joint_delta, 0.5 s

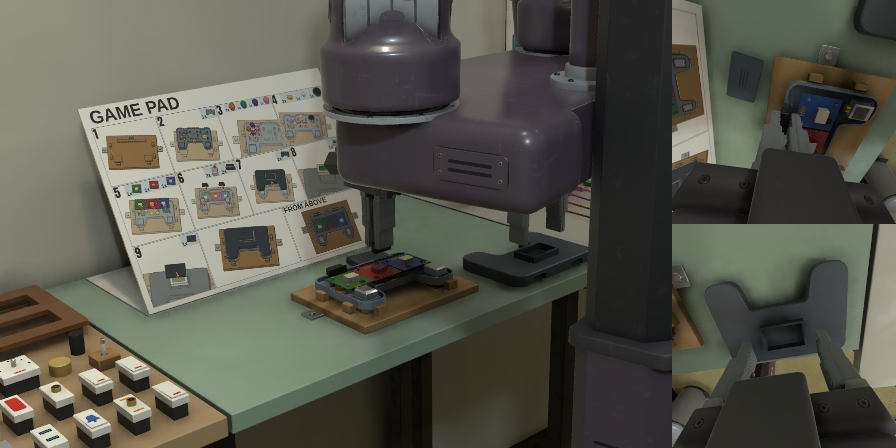R joints 50 36 56 118 0 -30 -39, 156 -305 61, 0 0 -100, -20 -98 0, 72. L joints -52 48 46 60 0 27 -52, 326 -149 62, 0 0 -100, -97 23 0, 11. Torso joints 807. Base. Camera -493 962 546, 60 -74 -32, -78 -62 -4

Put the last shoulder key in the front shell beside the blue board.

R499554513445500488501500 L500521498488500494500496 B500500500
